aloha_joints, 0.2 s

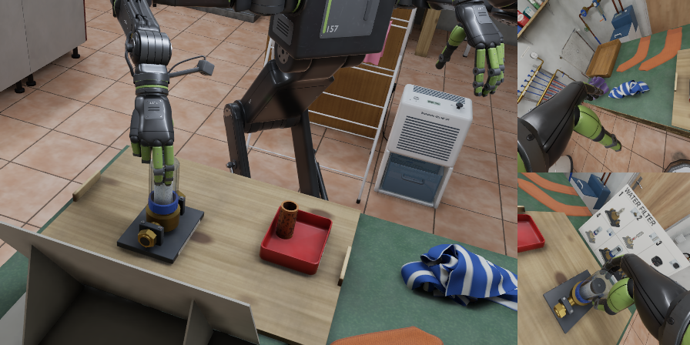R joints 90 102 -94 98 82 -49 14, 396 -583 170, 2 2 -100, 97 -25 2, 49, tips 15 16 124, 24 81 125, 6 79 125, -10 43 56, -22 42 51. L joints 100 13 -70 92 64 -103 71, 505 -12 363, 0 0 -100, -100 0 0, 96, tips 15 12 123, 21 -106 124, 4 -106 125, -13 -107 122, -28 -104 102. Torso joints 427. Base. Camera 1205 -846 777, -71 41 -57, 42 90 12
[1.751, 0.229, -1.220, 1.610, 1.116, -1.801, 1.247, 1.00, 0.015, 0.012, 0.123, 0.021, -0.106, 0.124, 0.004, -0.106, 0.125, -0.013, -0.107, 0.122, -0.028, -0.104, 0.102, 1.577, 1.778, -1.639, 1.712, 1.433, -0.854, 0.248, 0.51, 0.015, 0.016, 0.124, 0.024, 0.081, 0.125, 0.006, 0.079, 0.125, -0.010, 0.043, 0.056, -0.022, 0.042, 0.051, 0.427, 0.000, 0.000, 0.000]

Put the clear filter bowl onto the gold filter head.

[1.751, 0.230, -1.220, 1.609, 1.116, -1.800, 1.247, 1.00, 0.015, 0.012, 0.123, 0.021, -0.106, 0.124, 0.004, -0.106, 0.125, -0.013, -0.107, 0.122, -0.028, -0.104, 0.102, 1.535, 1.757, -1.608, 1.820, 1.120, -0.985, 0.816, 0.35, 0.019, 0.039, 0.120, 0.023, 0.066, 0.123, 0.006, 0.068, 0.123, -0.010, 0.043, 0.056, -0.022, 0.041, 0.051, 0.427, 0.000, 0.000, 0.000]
